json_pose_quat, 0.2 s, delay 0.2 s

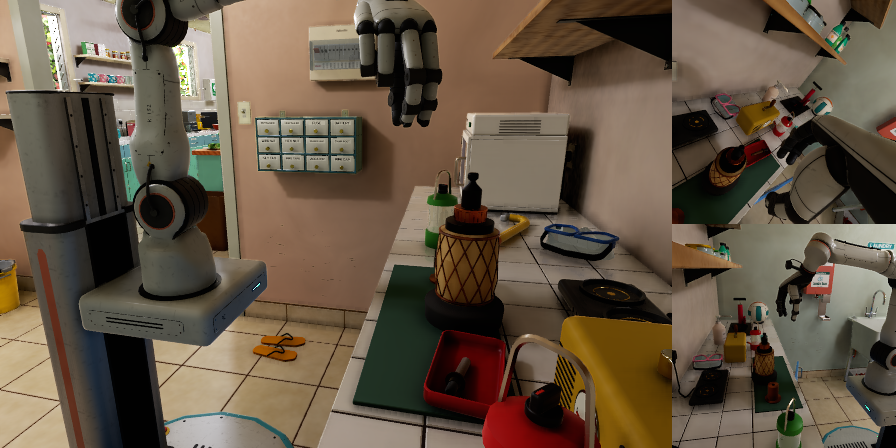R 542 -71 334, 2 -2 -100, 38 -93 2, 60, tips 21 26 177, 34 107 178, 9 107 178, -14 57 94, -31 56 84. Base. Camera 600 -743 342, -24 93 -27, 97 24 -1
{"arm": {"position": [0.542, -0.071, 0.334], "rotation": [0.010, 0.981, 0.193, 0.007], "gripper": 0.060, "thumb": [0.021, 0.026, 0.177], "index": [0.034, 0.107, 0.178], "middle": [0.009, 0.107, 0.178], "ring": [-0.014, 0.057, 0.094], "little": [-0.031, 0.056, 0.084]}, "base": [0.000, 0.000, 0.000]}

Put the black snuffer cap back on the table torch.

{"done": true}
